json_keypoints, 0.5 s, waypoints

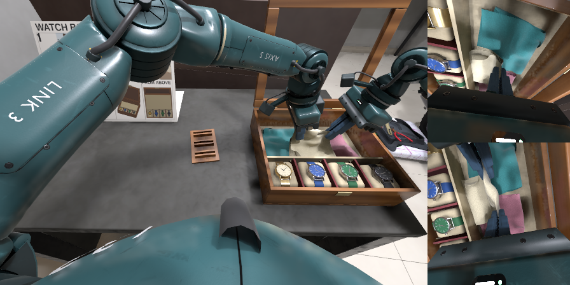R 489 -281 68, -1 35 -94, 100 8 1, 3. L 478 -194 68, 4 -29 -96, 100 7 2, 3. Base. Head 6 49. Camera 107 8 431, 66 7 -75, 10 -100 0
{"right": {"points": [490.9, -323.7, 179.8, 477.5, -282.1, 67.4, 500.8, -280.3, 67.7]}, "left": {"points": [473.1, -159.0, 183.2, 489.4, -192.8, 68.6, 466.1, -194.4, 68.2]}, "base": [0.0, 0.0, 0.000], "head": [0.100, 0.851]}

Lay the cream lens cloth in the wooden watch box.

{"right": {"points": [496.6, -323.2, 171.6, 489.1, -281.0, 59.0, 509.0, -279.5, 60.1]}, "left": {"points": [480.7, -157.4, 174.8, 502.4, -191.5, 61.1, 476.9, -193.3, 59.7]}, "base": [0.0, 0.4, 0.000], "head": [0.101, 0.851]}
